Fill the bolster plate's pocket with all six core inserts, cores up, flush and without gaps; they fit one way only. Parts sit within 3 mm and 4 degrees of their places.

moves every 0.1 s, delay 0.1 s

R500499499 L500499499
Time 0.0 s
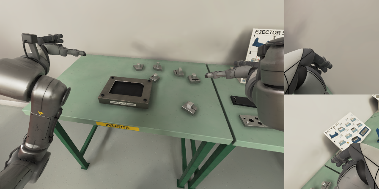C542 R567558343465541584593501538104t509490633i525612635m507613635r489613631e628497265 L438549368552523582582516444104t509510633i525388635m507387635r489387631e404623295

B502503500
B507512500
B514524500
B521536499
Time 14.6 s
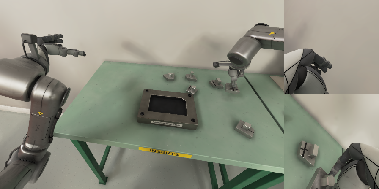C543 R613604382528594482555500584009t516533634i517568635m507548568r489546560e629529299 L438549367551524582582516444104t509510633i525388635m507387635r489387631e404623294

R469494486499534500500t504537483
R470493485499534500500t504537483
R470494484499535499500t504537483
R470494485499535499500t504537483e467500526
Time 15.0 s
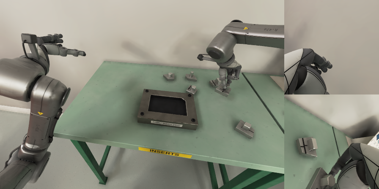C543 R601602376516594470587500549009t516533634i517568635m507548568r489546560e618530309 L438549367551524582582516444104t509510633i525388635m507387635r489387631e404623294

R470494485499535500500t504537483e465494524
R471493485499534500500t504537483e465488520
R471494484499534500500t504537483e466487517
R471494484500534500500t504537483e470489514
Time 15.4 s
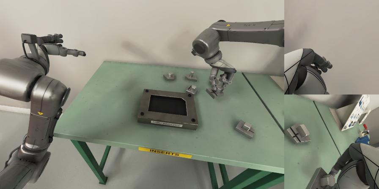C543 R590602371503594465600500508009t516533634i517568635m507548568r489546560e609527315 L438549367551524582582516444104t509510633i525388635m507387635r489387631e404623294

R471494483500535500500t504537483e473491512
R472494483499535500500t504537483e476491509
R472493483499535501500t504537483e483493506
R471493484500534501500t504537483
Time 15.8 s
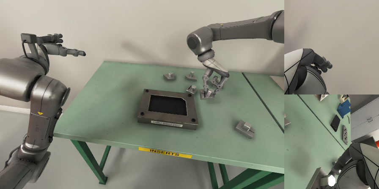C543 R578600364487594468592500460009t516533634i517568635m507548568r489546560e599522319 L438548367551523582582516444104t509510633i525388635m507387635r489387631e404622294

R472494483500534501500t504537483
R472495482499535501500t504537483
R472495482499535501500t504537483
R471496482499535501500t504537483e512504495
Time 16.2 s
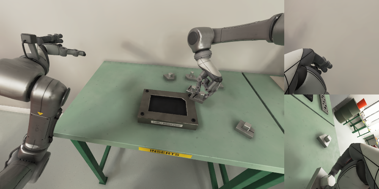C543 R566599358473594479563500422009t516533634i517568635m507548568r489546560e600522319 L438549367552523582581516444104t509510633i525388635m507387635r489387631e404623294

R470496482500535501500t504537483e514501493
R470497481500535501500t504537483e519503490
R471499481500534501500t504537483e521507490
R473501482499532502500t504537483e520505489
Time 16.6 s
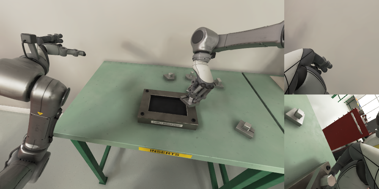C543 R552599351467594496513500401009t516533634i517568635m507548568r489546560e609523315 L438549367552523582581516444104t509510633i525388635m507387635r489387631e404623294

R477504486500527502500t504537483
R483507489500520501500t504537483
R489507493500512501500t504537483
R495503496500506501500t504537483
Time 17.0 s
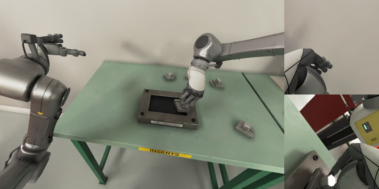C543 R545603348467594505485500401009t516533634i517568635m507548568r489546560e613524312 L438549367552523582581516444104t509510633i525388635m507387635r489387631e404623294

Rt504537483
Rt504537483
Rt504537483
Rt504537483
R500498499t504537483
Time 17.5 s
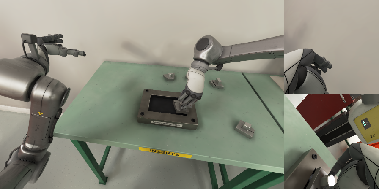C543 R544603347466594506482500402009t516533634i517568635m507548568r489546560e614524311 L438549367552523582582516444104t509510633i525388635m507387635r489387631e404623294

R501498499t504537483
R501498498t504537483
Rt504537483
Rt504537483
Rt504537483
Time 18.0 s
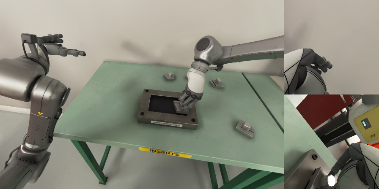C543 R544604347466594506482500402009t516533634i517568635m507548568r489546560e615525311 L438549367552523582582516444104t509510633i525388635m507387635r489387631e404623294

Rt504537483
R498499498t504537483
R497500497500500499500t504537483
R497502498t504537483
R499503499t504537483
R500503499t504537483
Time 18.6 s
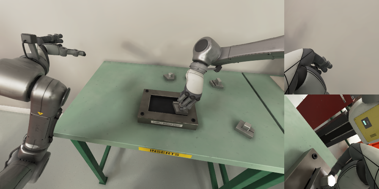C543 R543605347467594506482500402009t516533634i517568635m507548568r489546560e614525312 L438549367552523582582516444104t509510633i525388635m507387635r489387631e404623294

R500503498t504537483
R500503498t504537483
R500504498t504537483
R500504499t504537483
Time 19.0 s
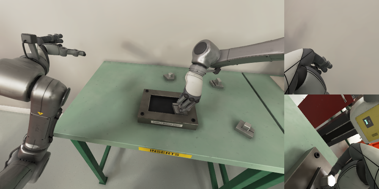C543 R543607347467594506482500402009t516533634i517568635m507548568r489546560e614526312 L438549367552523582582516444104t509510633i525388635m507387635r489387631e404623294

R500503499t504537483
R501501499t504537483
Rt504537483
Rt504537483
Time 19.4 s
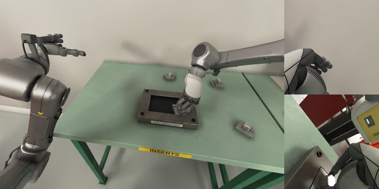C543 R543609347467594506482500402009t516533634i517568635m507548568r489546560e614528313 L438549367552523582582516444104t509510633i525388635m507387635r489387631e404623294

Rt504537483
R499499499t504533487i506467485
Rt501516495i502484495
R500500499t500499500i501500500
R500499499i501500500
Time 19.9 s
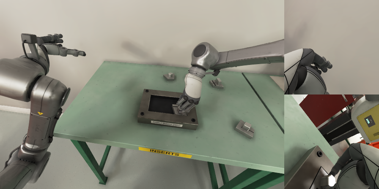C543 R543609347467594506482500402011t515532634i517568635m507548568r489546560e614528313 L438549367552523582582516444104t509510633i525388635m507387635r489387631e404623294

Ri500501500
R507489496500502500500t500500499
R517477492501505499500t500499500i500501500
R535477485502510499500t499495500i500505500m500500502r500499502
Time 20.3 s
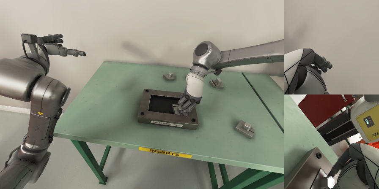C543 R546605346467594508479501402013t515530634i517570636m507548568r489546560e617525309 L438549367552523582581516444104t509510633i525388635m507387635r489387631e404623294

R553489479502515498500t499492500i500508500r500499505e541488456
R565498476502518498500t499494500m500500506r500499506e545493447
R567500475502519498500t500498500m500500506r500499506e542495443
R566500476502519497500m500500507r500499505e538499441
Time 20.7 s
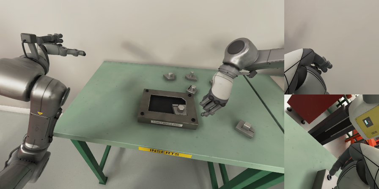C542 R571602337473594518456505410024t514523634i517578636m507548574r489545566e635521287 L438548368552523582581516444104t509510633i525388635m507387635r489387631e403623295

R564500476501519497500i499500500m500499505r500499505e532502442
R562502476501519497500m500499505
R559503478501518497500m500500502
R549505483501515497500m500500502
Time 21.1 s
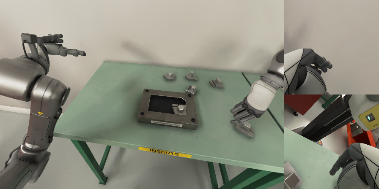C542 R597604329482595527434509425023t514524634i516578636m507547579r489544571e647523263 L438548368552523582581516444104t509510633i525388635m507387635r489387631e403623295

R536507488500511497500
R520506494500506498500
hold
hold
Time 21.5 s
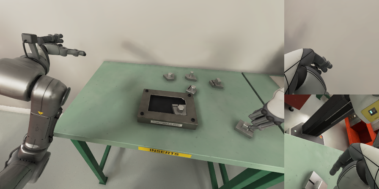C542 R608606326487595529427511433023t514524634i516578636m507547580r489544571e649524255 L438548368552523582581516444104t509510633i525388635m507387635r489387631e403623295

R499499499
R499499499i500499500
R498506502t500503500i500495500
R497516505t501504500i500494500
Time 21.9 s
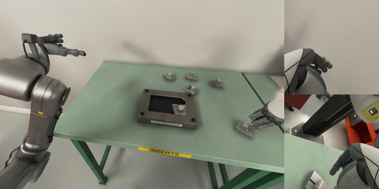C542 R608606326487595529427511433022t514524634i516578636m507547580r489544571e649524255 L438548368552523582581516444104t509510633i525388635m507387635r489387631e403623295

R497521506t501504500i500494500
R497517505500500499500t500503500i500494500
R497510503t500503500i500494500
Rt501503500i501494500
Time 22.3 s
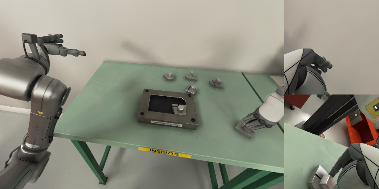C542 R607614328488595528427511433014t515528634i516570636m507547580r489544571e649525260 L438549368551524582581516444104t509510633i525388635m507387635r489387631e403623295

Rt500504500i500499499
Rt501504500
Rt500501500i501495499
Rt501515495i503479494m500500497r500500498
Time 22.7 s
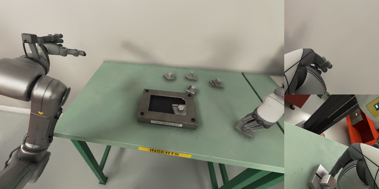C542 R607615328488595529427511433011t515532634i516570635m507547581r489544571e648526261 L438548368552523582581516444104t509510633i525388635m507387635r489387631e404623295

Rt503528489i506466486r500500497
Rt504537484i508462481m500500496r500500497
Rt504537483m500500497r500500497
R499498499500500500500t504538483m500500497r500500497
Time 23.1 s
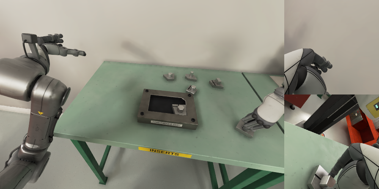C542 R607615328488595529427511433008t515531634i517565635m507547577r489544568e648526261 L438548368552524582581516444104t509510633i525388635m507387635r489387631e403623295

Rt504538483m500500497r500500497
Rt504538483m500500497r500500497
Rt504538483m500500497r500501497
Rt504538483m500500497r500501497
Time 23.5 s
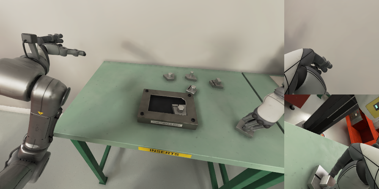C542 R607615328488595528427511433008t515532634i517565635m507548573r489544564e648526261 L438548368552523582581516444104t509510633i525388635m507387635r489387631e403623295

Rt504538483m500500497r500501497
Rt504538483m500500497r500501498
Rt504538483m500501497
Rt504538483r500502499
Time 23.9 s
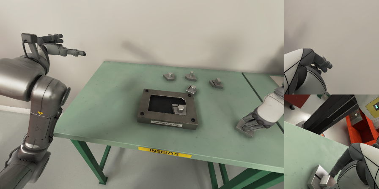C542 R607615328488595528427511433008t515532634i517565635m507548569r489545561e648526261 L438548368552523582581516444104t509510633i525388635m507387635r489387631e403623295

Rt504538483
Rt504538483
R495495500500501500500t504538483
R485485504500504500500t504538483
R471475510500508500500t504538483
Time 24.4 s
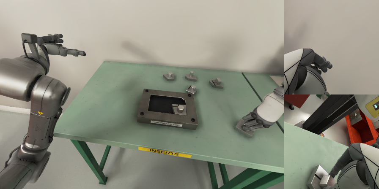C542 R605614329488595528426510433009t516532634i517565635m507549568r489547560e648526261 L438548368551524582581516444104t509510633i525388635m507387635r489387631e403623295

R456471516501512500500t504537483
R445474520501516500500t504537483
R439479522500517500500t504538483
R439482523500518500500t504537483
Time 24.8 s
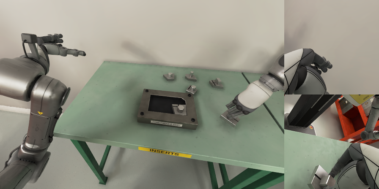C542 R585604338495595530414511451009t516532634i517565635m507549568r489547560e645522268 L438548368551523582582516444104t509510633i525388635m507387635r489387631e403623295

R438483524501518501500t504537483
R438484523501518501500t504537483e475484539
R438484523501518501500t504537483
R438483524501518501500t504537483
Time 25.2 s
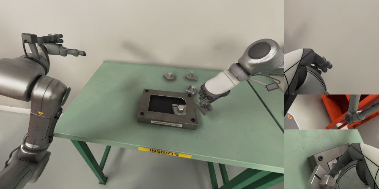C543 R563599346502595530405511471009t516532634i517565635m507549568r489547560e639518279 L438549368551524582582516444104t509510633i525388635m507387635r489387631e403623295

R437484523501518501500t504537483
R437485524501518500500t504537483
R438489524501518500500t504537483
R439494524501517501500t504537483
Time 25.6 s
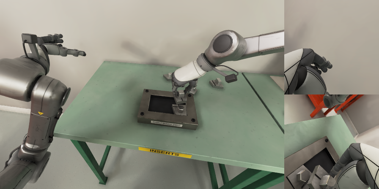C543 R538594357510595529401511497009t516532634i517565635m507549568r489547560e622508296 L438549368551524583582516445104t509510633i525388635m507387635r489387631e404623294

R444506521501516501500t504537483
R454516518502513500500t504537483
R472523511502508500500t504537483
R487522505502504500500t504537483
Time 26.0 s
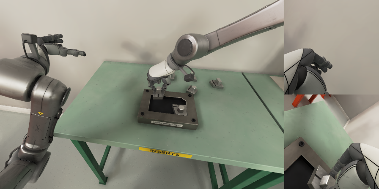C543 R517599365516595526402511518009t516532634i517566635m507549568r489547560e594499311 L438549367551523583582516445104t509510633i525388635m507387635r489387631e404623294

R497513501501502501500t504537483
Rt504537483
Rt504537483
Rt504537483
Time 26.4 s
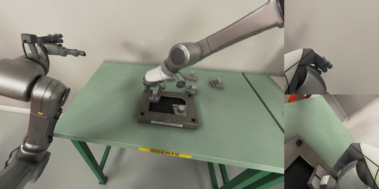C543 R516603366515595526403510520009t516532634i517565635m507549568r489547560e591500313 L438549367552523582582516444104t509510633i525388635m507387635r489387631e404623294

Rt504537483
Rt504537483
R502498499t504537483
Rt504537483
Rt504537483
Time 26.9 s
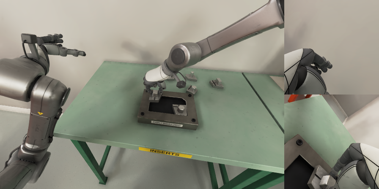C543 R516603366515595527403510520009t516532634i517565635m507549568r489547560e591500313 L438549367552523582582516444104t509510633i525388635m507387635r489387631e404623294

R501498498t504537483
Rt504537483
Rt504537483
R500499499499499501500t504537483
R501501499498499502500t504537483
R502502499t504537483
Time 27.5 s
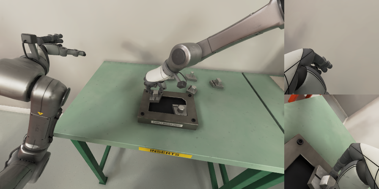C543 R517604366514596526402510519009t516532634i517565635m507549568r489547560e594503314 L438549367552523582582516444104t509510633i525388635m507387635r489387631e404623294

R501503499t504537483
R500503499t504537483
R500503498t504537483
R501504499t504537483
